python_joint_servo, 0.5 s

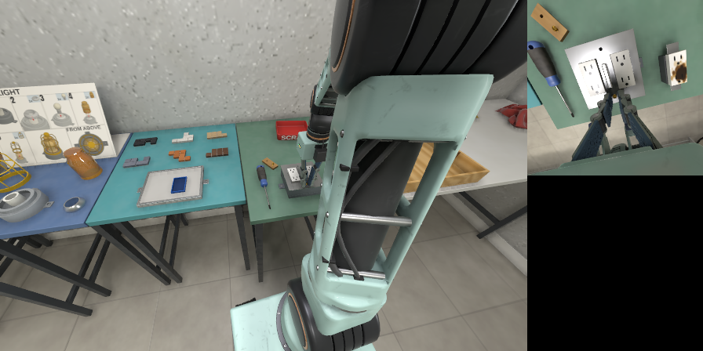R joints 0 9 -24 119 4 53 -21, 387 -146 72, 0 0 -100, -9 -100 0, 15. Torso joints 261. Base. Camera -2 114 549, 68 -18 -71, -26 -97 0
arm.servo_j([0.004, 0.161, -0.414, 2.074, 0.076, 0.921, -0.366])
arm.gripper.move(0.015)
torso.move(0.261)
base.move(0.000, 0.000, 0.000)

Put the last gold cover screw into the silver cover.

arm.servo_j([0.000, 0.148, -0.414, 2.061, 0.068, 0.946, -0.358])
arm.gripper.move(0.022)
